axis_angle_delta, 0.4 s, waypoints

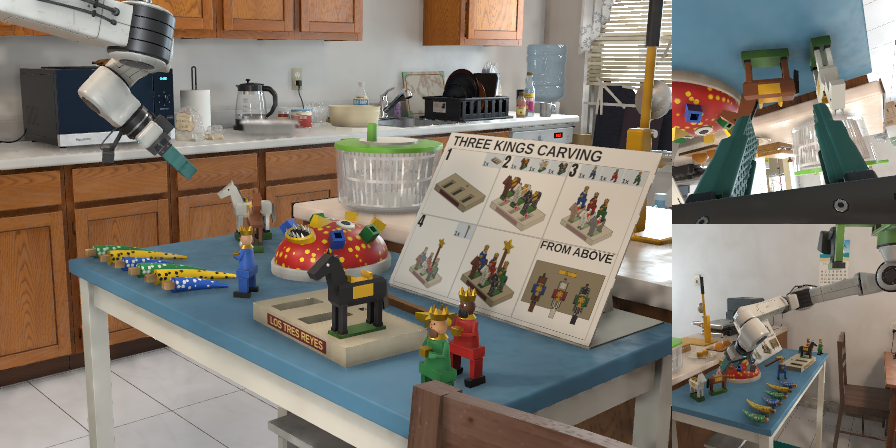R 333 615 173, 46 54 -71, -76 65 0, 48. Base. Camera 1445 -720 403, -48 85 -20, 87 49 0

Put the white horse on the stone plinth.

position: -4.9 4.2 -0.1; rotation: 0.36 0.55 -0.75 5.1
base: 0.0 0.0 0.0
